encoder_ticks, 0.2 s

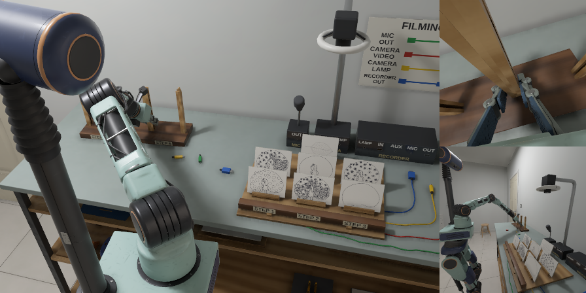R joints -41 66 -22 65 -25 18 64, 768 302 61, 68 -5 -73, -8 -100 -1, 24. Torso joints 422. Base. Camera -580 -283 1021, 77 18 -61, 18 -98 -5
1578,2802,1801,2787,1766,2256,2780,24,422,0,0,2048

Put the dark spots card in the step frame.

1572,2806,1800,2777,1769,2278,2784,50,422,0,0,2048
